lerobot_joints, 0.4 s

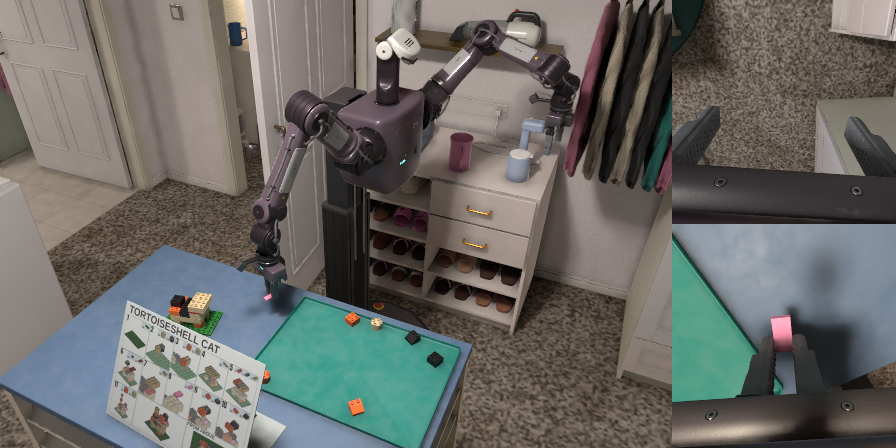R joints -2 139 -104 122 11 19 10, -12 -546 923, 0 0 -100, -96 29 0, 15. L joints -30 147 32 89 -78 47 126, 491 322 1168, 0 0 -100, 0 100 0, 110. Torso joints 738. Base. Camera 883 -1458 2036, -48 67 -57, 82 57 -3
{"right_j1.pos": -2.2, "right_j2.pos": 139.3, "right_j3.pos": -104.2, "right_j4.pos": 121.8, "right_j5.pos": 11.4, "right_j6.pos": 18.9, "right_j7.pos": 9.7, "right_grip.pos": 13, "left_j1.pos": -29.6, "left_j2.pos": 147.3, "left_j3.pos": 32.2, "left_j4.pos": 89.3, "left_j5.pos": -77.6, "left_j6.pos": 47.1, "left_j7.pos": 125.7, "left_grip.pos": 100, "t1.pos": 738.5, "forward.pos": 0.0, "left.pos": 0.0, "turn_left.pos": 0.0}

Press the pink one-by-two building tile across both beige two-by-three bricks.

{"right_j1.pos": -1.5, "right_j2.pos": 135.7, "right_j3.pos": -113.7, "right_j4.pos": 110.1, "right_j5.pos": 19.4, "right_j6.pos": 27.5, "right_j7.pos": -7.5, "right_grip.pos": 0, "left_j1.pos": -29.6, "left_j2.pos": 147.3, "left_j3.pos": 32.2, "left_j4.pos": 89.2, "left_j5.pos": -77.6, "left_j6.pos": 47.1, "left_j7.pos": 125.7, "left_grip.pos": 100, "t1.pos": 738.5, "forward.pos": 0.0, "left.pos": 0.0, "turn_left.pos": 0.0}
